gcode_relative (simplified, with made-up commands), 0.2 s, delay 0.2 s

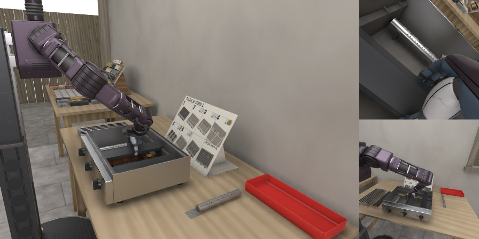R 348 -288 67, 0 0 -100, 1 100 0, 53, tips 13 6 105, 18 71 105, 3 71 105, -10 71 102, -23 68 92. Base. Camera 3 -1243 537, 49 81 -31, 86 -51 3

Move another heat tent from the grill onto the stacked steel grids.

G91 G1 X-0.3 Y0.6 Z10.4 A0.0 B0.0 C0.0 S37.7
